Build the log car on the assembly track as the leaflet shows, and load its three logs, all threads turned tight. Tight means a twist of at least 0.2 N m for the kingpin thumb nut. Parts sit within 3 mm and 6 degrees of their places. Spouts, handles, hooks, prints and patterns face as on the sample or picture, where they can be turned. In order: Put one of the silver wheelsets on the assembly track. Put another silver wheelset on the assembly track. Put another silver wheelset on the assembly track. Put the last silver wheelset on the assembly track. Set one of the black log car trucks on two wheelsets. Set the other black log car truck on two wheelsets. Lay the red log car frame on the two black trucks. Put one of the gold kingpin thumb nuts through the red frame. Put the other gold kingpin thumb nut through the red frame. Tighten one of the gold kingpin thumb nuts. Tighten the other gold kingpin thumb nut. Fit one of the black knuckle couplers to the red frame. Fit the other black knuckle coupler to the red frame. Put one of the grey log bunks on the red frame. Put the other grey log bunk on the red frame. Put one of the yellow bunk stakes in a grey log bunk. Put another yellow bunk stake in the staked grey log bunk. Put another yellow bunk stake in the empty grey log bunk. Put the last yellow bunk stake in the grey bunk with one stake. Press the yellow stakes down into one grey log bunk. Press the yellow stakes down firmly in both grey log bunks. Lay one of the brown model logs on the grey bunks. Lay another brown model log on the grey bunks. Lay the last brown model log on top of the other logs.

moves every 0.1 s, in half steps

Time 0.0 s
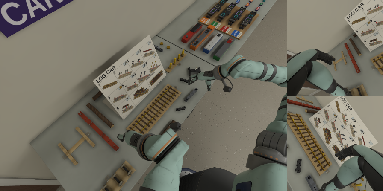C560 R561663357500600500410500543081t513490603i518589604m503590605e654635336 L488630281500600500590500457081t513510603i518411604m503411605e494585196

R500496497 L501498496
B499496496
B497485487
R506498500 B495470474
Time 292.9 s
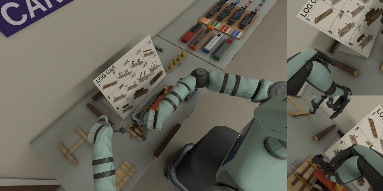C560 R484688320500600500424500565011t512527604i520550605m505551605e558645355 L448680313500600500541500409041t513498605i512424606m505463562e476646221

R504498502499500502500
R505502503496500503500
R504508502
R504512502
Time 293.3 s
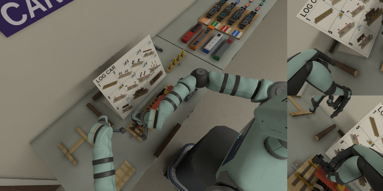C560 R484690320499600499424500565011t512527604i520550605m505551605e558646356 L448680313500600500541500409041t513498605i512424606m505463562e476646221

R503514499
R503512499
R502506501
hold
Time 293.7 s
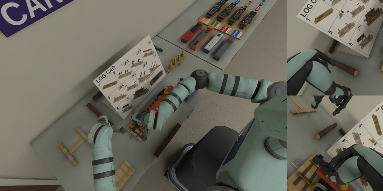C560 R484693320499600499424500565011t512527604i520550605m505551605e559647356 L448680313500600500541500409041t513498605i512424606m505463562e476646221

hold
hold
R504500500t503525489i498488495m500489494
R504502500t504530485i498485493m500486492
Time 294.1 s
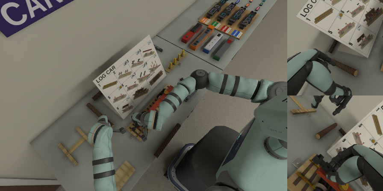C560 R484693320499600499424500565010t512527604i519550605m505551605e559648356 L448680313500600500541500409041t513498605i512424606m505463562e476646221

R502508501t504531485i498483493m499485492
R502512501
R502510501i496485494
hold
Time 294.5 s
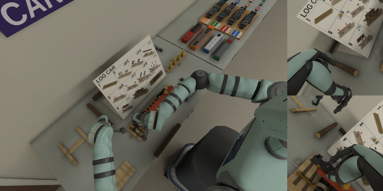C560 R484694320498600499424500565008t513528604i523549605m502547603e559648356 L448680313500600500541500409041t513498605i512424606m505463562e476646221

R501502498
R500498500i495483492m503491495
R500498500500498500500
hold
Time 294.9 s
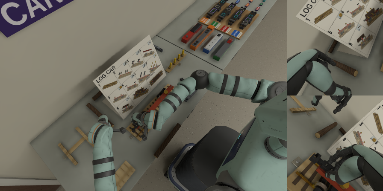C560 R484694321499600499424500565007t515528604i526549605m505546603e559648356 L448680313500600500541500409041t513498605i512424606m505463562e476646221

Rt501531484i491482492m500492496
hold
hold
hold
R501498498499500502500i490481491m499493497
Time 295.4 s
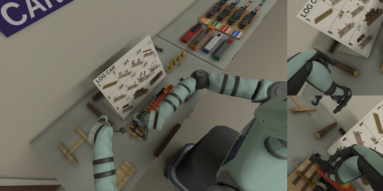C560 R484694321499600499424500565007t515528604i527549605m505546603e559648356 L448680313500600500541500409041t513498605i512424606m505463562e476646221

hold
R503498499
R503498499500500500500t501529485m501491495
R502498501499502502500
